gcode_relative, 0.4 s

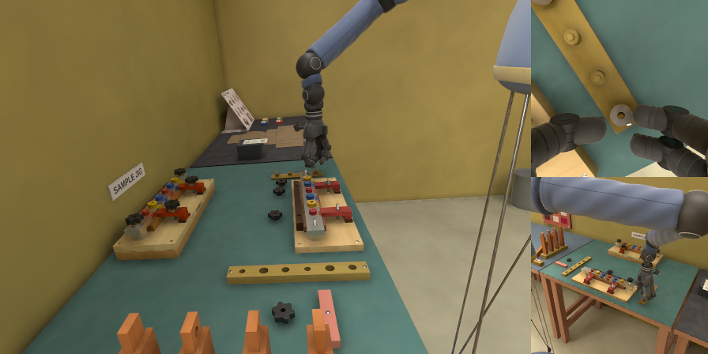R 560 -498 45, 0 1 -100, -46 -89 -1, 22, tips 0 -23 158, 15 21 160, -15 21 160. Camera 511 585 426, 21 -91 -36, -98 -19 -9

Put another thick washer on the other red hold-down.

G91 G1 X0.4 Y0.0 Z-7.3 A-0.6 B0.3 C0.0 S21.8
